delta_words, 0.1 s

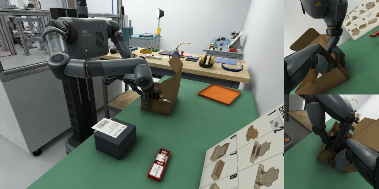R 49 414 714, 2 100 0, 48 -1 88, 4, tips 17 38 122, 24 57 123, 6 60 124, -14 62 120. L 15 366 742, 49 85 -19, -81 52 27, 0, tips 17 -46 122, 24 -54 124, 6 -50 125, -13 -48 121. Base. Camera 1275, 1 44 90, 100 -3 0

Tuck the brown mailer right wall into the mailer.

R right 1 down 7 away 1 tipaway 0 close 4t500503500i500502501m500499500r500501501 L right 4 down 16 near 1 tipaway 1 tipleft 1 open 1t501499500i500504499m500502499r500500500 B500500500
